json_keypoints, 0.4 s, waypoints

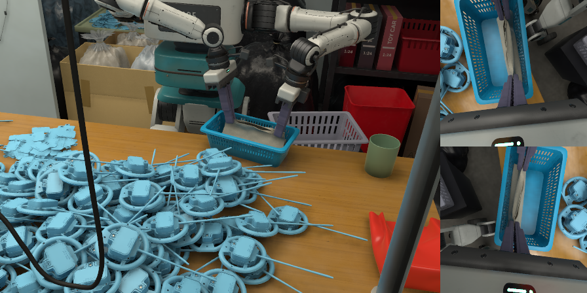R 331 173 76, 7 25 -97, 96 -28 0, 3. L 378 325 74, -5 -17 -98, -96 28 0, 3. Camera 1611 334 749, -85 -13 -52, -17 99 3
{"right": {"points": [323.0, 142.8, 191.8, 320.3, 175.9, 76.0, 342.4, 169.3, 75.9]}, "left": {"points": [383.8, 345.4, 191.8, 366.8, 328.6, 73.6, 388.6, 322.2, 73.6]}}

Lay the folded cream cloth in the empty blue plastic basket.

{"right": {"points": [354.9, 133.0, 153.2, 353.9, 165.8, 37.3, 373.1, 160.0, 37.2]}, "left": {"points": [413.8, 336.5, 153.9, 398.6, 319.5, 35.6, 417.7, 313.7, 35.7]}}
